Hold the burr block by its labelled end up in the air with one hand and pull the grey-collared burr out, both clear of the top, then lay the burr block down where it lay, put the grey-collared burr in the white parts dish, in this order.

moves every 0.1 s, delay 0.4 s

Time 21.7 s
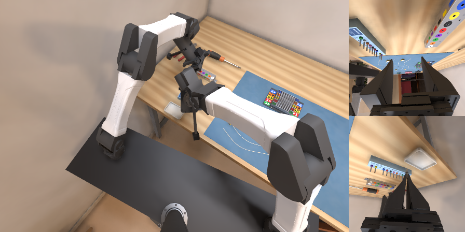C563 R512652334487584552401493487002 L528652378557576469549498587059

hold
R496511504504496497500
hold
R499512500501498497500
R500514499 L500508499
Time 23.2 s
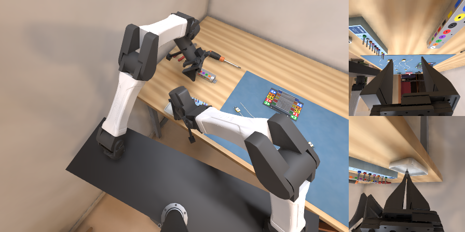C563 R504665338475570567406499467002 L528652377555577467549502587059

hold
hold
hold
hold
R501510497
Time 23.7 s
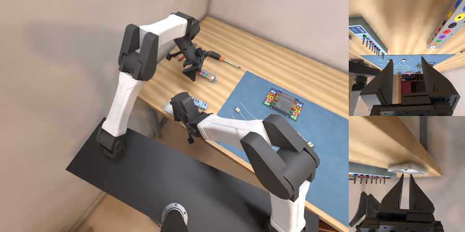C563 R502665340471561574406495466013 L528652377555577467549502587059

hold
R502509496
R504502492498500498500
R506493487497501498500
R508481483
R509468481498501498517
R508458483
R507456486500501500540
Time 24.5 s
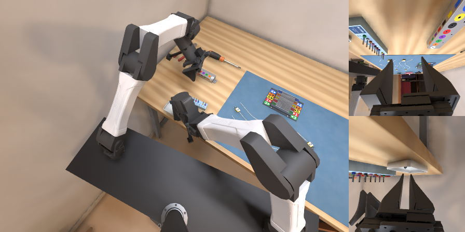C563 R502664341470560575406495466013 L528652377555577467549502587059

R508465488500501500530
R510478487
R509491487
hold
R507501490
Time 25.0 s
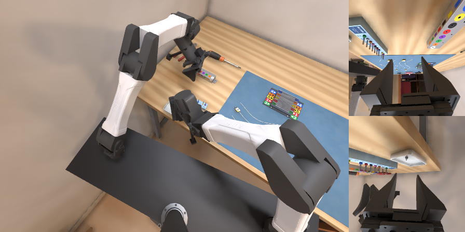C563 R504655337470560574406495466053 L528652377555577467549502587059

hold
hold
hold
hold
hold
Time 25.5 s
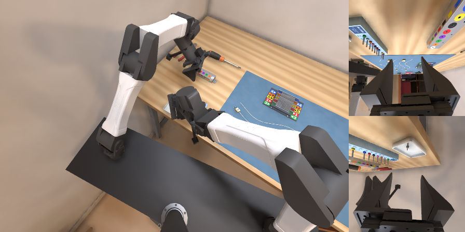C563 R505650335470561574406495466060 L528652377555577467549502587059

hold
hold
hold
hold
hold
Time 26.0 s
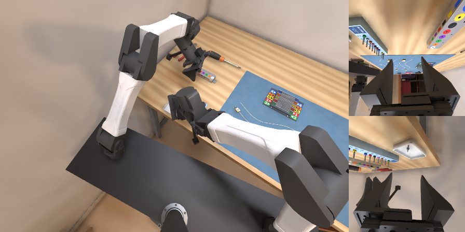C563 R506651335471561573406496466060 L528652377555577467549502587059

hold
hold
hold
hold
hold
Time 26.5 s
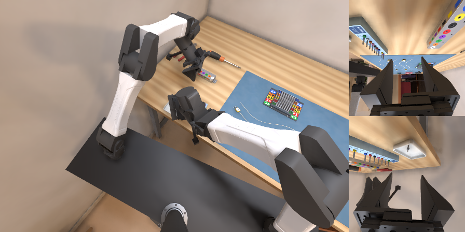C563 R506651335471561573406496466060 L528652377555577467549502587059

done
